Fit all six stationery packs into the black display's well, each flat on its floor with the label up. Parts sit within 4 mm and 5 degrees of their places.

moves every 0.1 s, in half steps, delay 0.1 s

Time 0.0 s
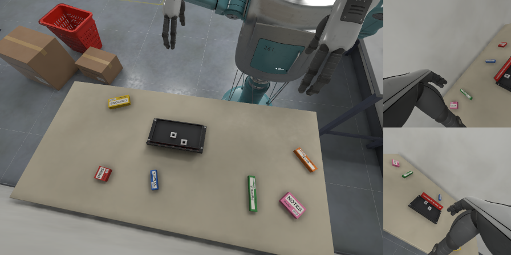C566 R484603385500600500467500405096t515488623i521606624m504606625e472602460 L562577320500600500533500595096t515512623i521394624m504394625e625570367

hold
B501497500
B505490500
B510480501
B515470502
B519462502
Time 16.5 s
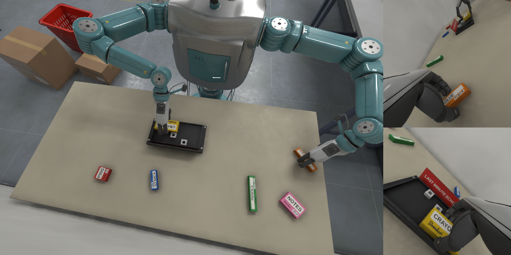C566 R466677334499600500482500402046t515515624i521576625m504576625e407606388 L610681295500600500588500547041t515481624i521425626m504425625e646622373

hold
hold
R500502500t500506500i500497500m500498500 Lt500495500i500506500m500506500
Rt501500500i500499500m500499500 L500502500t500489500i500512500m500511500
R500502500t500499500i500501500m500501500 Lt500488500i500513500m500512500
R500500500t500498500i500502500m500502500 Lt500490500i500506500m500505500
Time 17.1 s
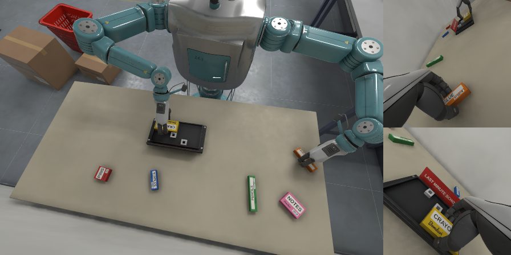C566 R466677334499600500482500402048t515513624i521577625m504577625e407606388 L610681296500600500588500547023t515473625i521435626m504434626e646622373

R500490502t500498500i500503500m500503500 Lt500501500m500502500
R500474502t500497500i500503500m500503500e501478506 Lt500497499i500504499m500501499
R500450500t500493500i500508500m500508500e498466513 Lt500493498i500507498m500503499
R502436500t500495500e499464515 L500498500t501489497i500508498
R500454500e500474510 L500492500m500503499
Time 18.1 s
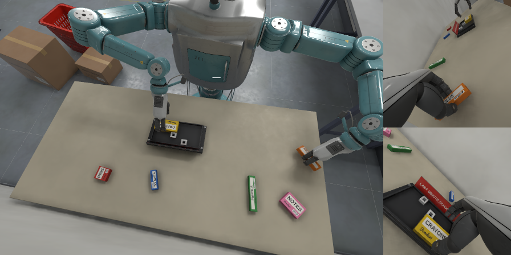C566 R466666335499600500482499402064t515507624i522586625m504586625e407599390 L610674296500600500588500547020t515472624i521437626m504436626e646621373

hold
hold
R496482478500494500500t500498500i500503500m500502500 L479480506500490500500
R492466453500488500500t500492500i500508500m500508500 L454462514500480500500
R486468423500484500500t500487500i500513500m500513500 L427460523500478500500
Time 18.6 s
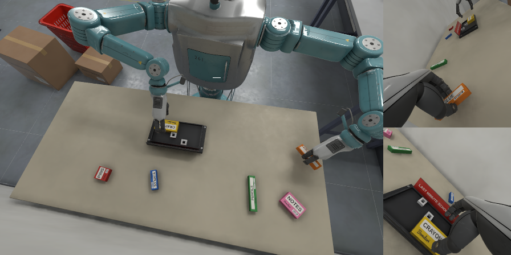C566 R465662330498600500486500401069t515505624i522589626m504589625e407598391 L605670297500600500585500553020t515472624i521437626m504436626e647621375

R484480403500484498500t500488500m500512500e516502478 L406468529500478500500
R484492391500486498500i499507500e526512468 L394476532500478500500
R481500389500486500500e533520461 L390480533500478502500
R481510389498484500500e536528458 L390484533500478502500
R481516389498484498500e544534454 L391488535500476502500
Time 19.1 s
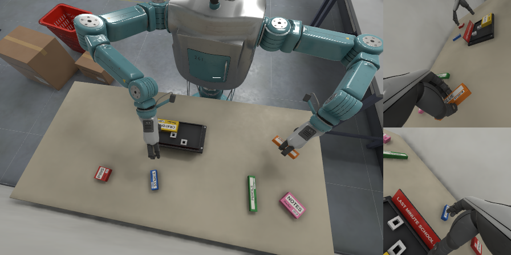C566 R461660302499600501501501400093t515493624i521601626m504601625e415602382 L578663305500600500573500569020t515472624i521437626m504436626e646620373

R484524391498484498500 L391492535500476502500
R485532395498484500500 L393492534500476502500e466490432
R486542413498486500500 L392496532502478502500e451488420
R489546437498486500500 L392494532500478502500e435490411
R493540465 L389498535500476502500e417490405
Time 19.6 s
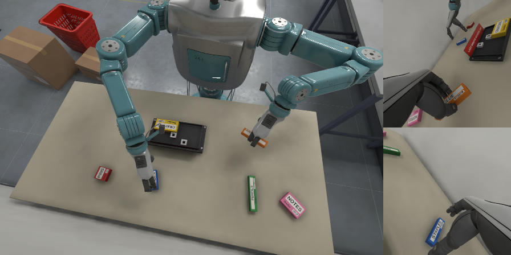C566 R457669278500600501515501401093t515493624i521601626m504601625e430615370 L549662315500600500557500582020t515472624i521437626m504436626e634618354

R497534486 L391498535500476502500e401486406
R499518496 L391500535500478502500e384488412
R500508500500500500500 L391504535500478502500e369490421
L390506533500476502500e358490433
L391508535500476502500e353494449
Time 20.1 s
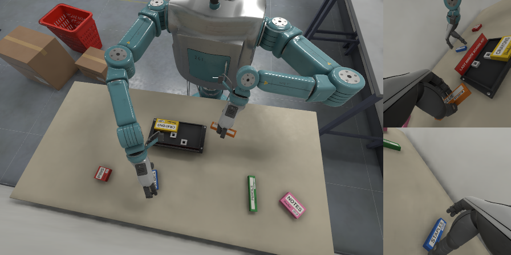C566 R457673276500600500516500401093t515493624i521601626m504601625e432619369 L520662324499600500538501592020t515472624i521437626m504436626e602615331

L391510535500478502500e350496467
L395516534500478500500
L408520529500478500500
L426526525500480502500
L456528515500488502500
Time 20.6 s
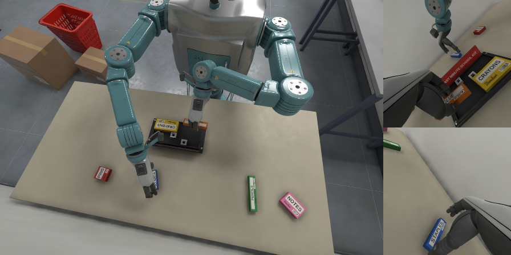C566 R456673276500600500516500401093t515493624i521601626m504601625e432618369 L494667332499600500518500598020t515472624i521437626m504436626e567617327

L483526506
L496514501
hold
hold
hold
hold
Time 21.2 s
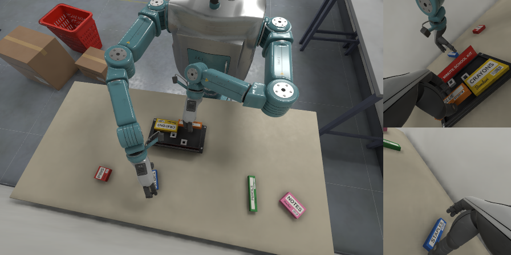C566 R457673276500600500516500401093t515493624i521601626m504601625e432618369 L492670333498600500516500599020t515472624i521437626m504436626e564619328

R500508500 L500506500500500498500
R500514500 L498510500
R500520500 L498512500
R500520500 L498512500
R500520500 L498512502
R500520500 L496512501
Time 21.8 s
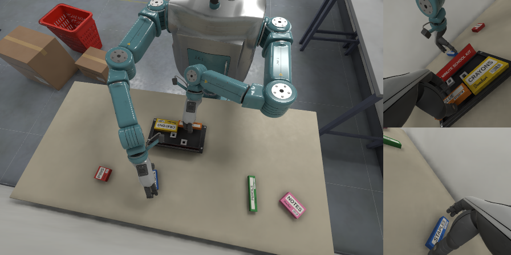C566 R457677276500600500516500401093t515493624i521601626m504601625e433621369 L491673333499600500516500599020t515472624i521437626m504436626e563621328

R500516500 L496512501
R500510500 L498512500
L500512502e498500500
R500502500 L503512504
L503508504
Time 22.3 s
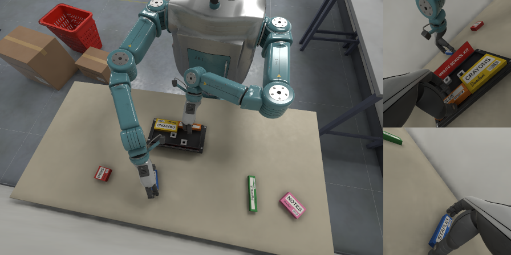C566 R457680276500600500516500401093t515493624i521601626m504601625e433622368 L491676333499600500517500599020t515472624i521437626m504436626e562622328

hold
hold
hold
Rt500505500i500496500m500495500 Lt500495499i500504499m500502499
R500502500t500510500i500490500m500489500 L500502500t500501500i500501500m500501500
Rt500511500i500490500m500488500 Li500499500m500499500
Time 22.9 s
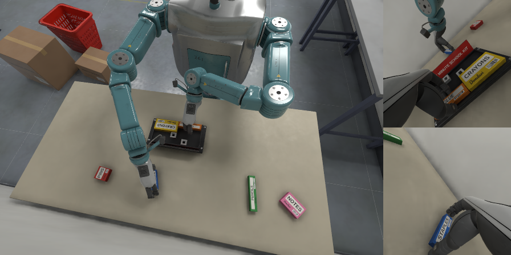C566 R456681276500600500516500401083t515498625i521596626m504596625e433623368 L491677333499600500516500599021t515472624i521436626m504436626e562622328

Rt500509499i501491499m500495500 L500500502t500501500i500498500m500498500
Rt500498500i501498500 L500490502t500502500i500498500m500497500
Rt500502500i500502500m500499500 L500474500t500503500i500497500m500497500
Rt500507501i500499501m500497500 L500450500t500508500i500490500m500492500
R500498500t501512501i499495501m500496500 L500436500t500506500i500492499e500450502
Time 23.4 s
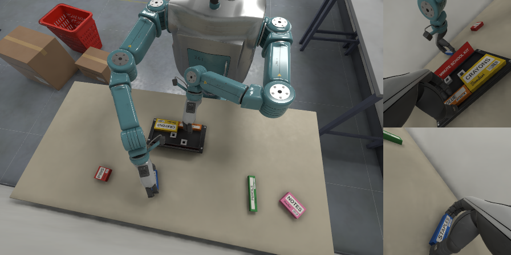C566 R456681276500600500516500401075t515502624i521592626m504591625e433623368 L491672334499600500516500599030t515476624i521431626m504431626e562620328

R500492500 L500454500t500504500e500456502
R500484500t500509500i500495500m500495500
R500470500
R500460500
R500470500
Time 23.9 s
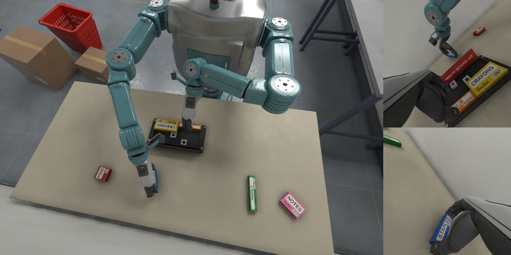C566 R456675276500600500516500401072t515503625i521591626m504591625e432620369 L491666334499600500516500599039t515480624i521426625m504426626e562614328

hold
R500498500
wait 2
Lt500506501i500491500m500497500
Lt499524500i500472497m500482499
Lt499541493i500456488m500463493
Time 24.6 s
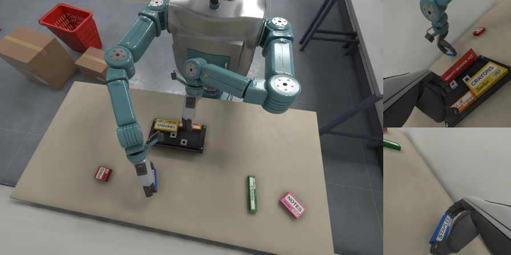C566 R456674276500600500516500401072t515503625i521591626m504591626e432619369 L491666334499600500516500599046t515483625i521421625m504424626e562614328

Lt500544486i500458485m500455487
Lt499532484m500462484
Lt500519486i500485490
Lt501508493m500490493
Lt501504496
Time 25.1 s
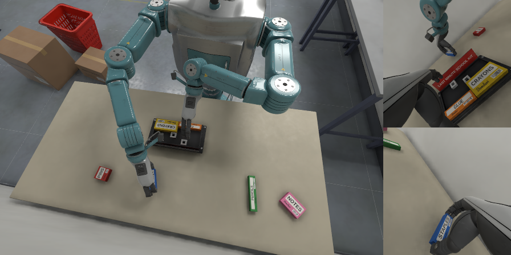C566 R456674276500600500516500401072t515503625i521591626m504591626e432619369 L491666334499600500516500599096t514534609i521372609m504372610e562614328

R500498500500502500500 L502496498t501498501i500502502m500502502
R500490502500516500500 L515484483t500497502i500502502m500502501
R501478504500530500500e500466502 L531472463500498500500t500498502m500502502
R502470510500538500500 L550472443500496500500
R504466518500540500500 L563480428t500497502i500503502m500501501
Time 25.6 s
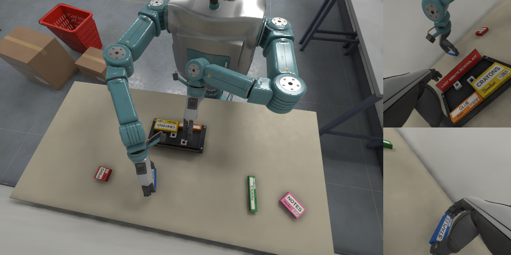C566 R456671277500600500501500400072t515503625i521591626m504591626e432614369 L496662328499600500516500599096t515533609i521372609m504372610e571612327

R502468528500540500500 L569488418500498500500t500500499i500501500m501500500
R503468536500540500500 L571494416500496500500t500498502i500502502m500501501e587498507
R503472542502540500500 L571498418t500501499i500499500
R503476546502540500500 L571502418498498498500t500501500
R504482548500540500500 L571506418
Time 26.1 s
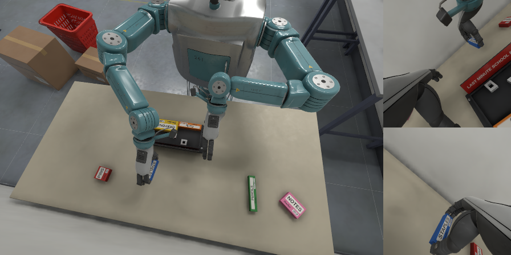C566 R457663286500600500465500406072t515503625i521591626m504591626e430603372 L514660307499600500513500599096t515532610i521374610m504373611e593613329

R504486548500540500500t499509500 L571508418500496500500
R504488550502540500500e506470507 L571510418e553508518
R505492552502540500500e507472507 L569512418e542506516
R505494552502538500500e507478505 L569514418498498500500e540510516
R504498550502538500500e509484502 L569520420498496500500e529514512
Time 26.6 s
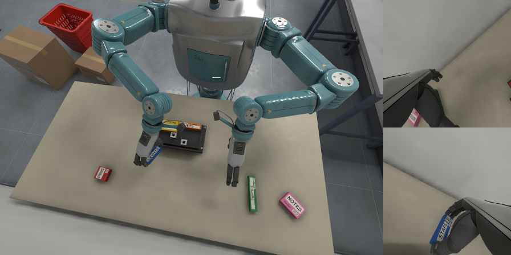C566 R458659299500600500433500425072t515503624i521591626m504591626e430596374 L533662284500600500511500599096t515533610i521373610m504373612e607616333

R504500550502540500500 L569526420e522514510
R507504552502540500500 L566532423
R507506552502540500500 L553536438498496500500
R504508550500538502500 L540538455
R504514548500538502500 L521534475
